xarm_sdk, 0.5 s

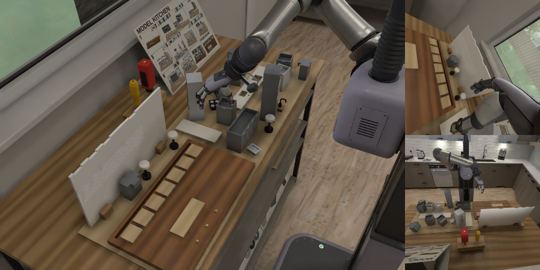R 454 97 267, 4 -7 -100, 88 47 0, 73, tips 13 -3 105, 20 82 105, 5 83 105, -8 33 55. Base. Camera 41 877 993, 37 -62 -69, -88 -48 -4
arm.set_servo_cartesian([454.5, 96.8, 266.7, -179.8, 4.6, 117.8])
arm.set_gripper_position(767)
arm.move_thumb(12.8, -3.2, 104.6)
arm.move_index(19.7, 81.6, 105.4)
arm.move_middle(5.2, 82.6, 105.2)
arm.move_ring(-8.5, 33.5, 55.2)
base.move(0.0, 0.0, 0.0)

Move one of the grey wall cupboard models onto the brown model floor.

arm.set_servo_cartesian([553.7, 41.4, 186.7, -180.0, 10.3, 151.1])
arm.set_gripper_position(780)
arm.move_thumb(12.8, -4.3, 104.4)
arm.move_index(19.7, 82.4, 105.4)
arm.move_middle(5.2, 82.2, 105.3)
arm.move_ring(-8.5, 33.4, 55.8)
base.move(-0.2, 0.2, 0.0)
